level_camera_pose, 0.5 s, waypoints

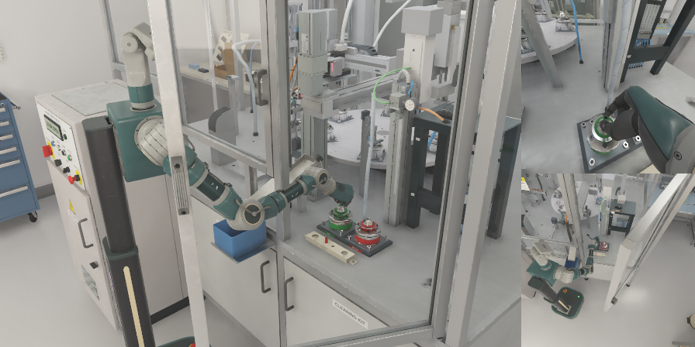R 266 905 1635, 2 86 51, 100 -1 -3, 0, tips 16 37 124, 16 57 125, 7 45 63, -10 43 56, -22 42 51. Base. Camera 1034, -2 43 90, 100 5 0
R567726659502586551600499497000t500500500i500500500m500500500r500500500l500500500 B500500500

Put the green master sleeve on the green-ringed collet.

R566729659t503517494i502485494
